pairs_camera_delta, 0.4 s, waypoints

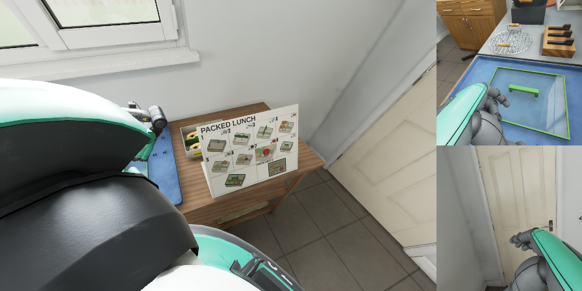R 424 -81 172, 10 -20 97, 95 -29 -16, 96, tips 15 -12 123, 21 106 124, 4 106 125, -13 107 122, -28 104 102. L -325 30 623, -26 30 92, 58 -71 39, 42, tips 15 -7 125, 15 -86 126, 6 -44 74, -10 -40 66, -21 -39 59. Base. Head 40 48. Camera 1455, -1 -66 -75

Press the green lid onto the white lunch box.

R: position x=+0 y=+0 z=+0 | L: position x=-84 y=+35 z=-11 rotation rx=-6.3 ry=+14.2 rz=+24.2 grip=+1 thumb thumb_x=+0 thumb_y=+0 thumb_z=+0 index index_x=+0 index_y=+0 index_z=+0 middle middle_x=+0 middle_y=+0 middle_z=+0 ring ring_x=+0 ring_y=+0 ring_z=+0 little little_x=+1 little_y=+1 little_z=+0 | base forward=+0 left=+0 turn_left=+0.0
